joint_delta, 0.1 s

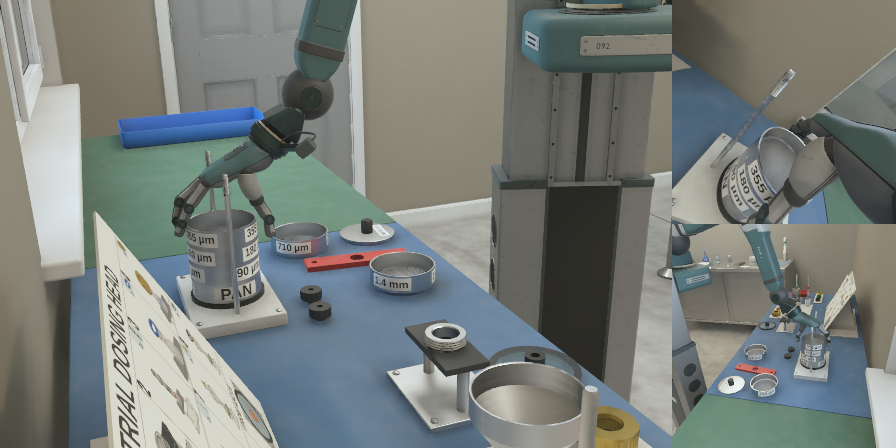R joints 76 61 101 -26 2, 221 -573 122, 5 -10 -99, 21 -97 11, 96, tips 16 -19 119, 21 113 120, 4 113 122. Torso joints 830. Base. Camera 1243 -325 494, -94 -8 -33, -7 100 -4

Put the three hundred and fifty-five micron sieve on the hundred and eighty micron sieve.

R500499500501500500t500499500i500501499m500503498 B500500500
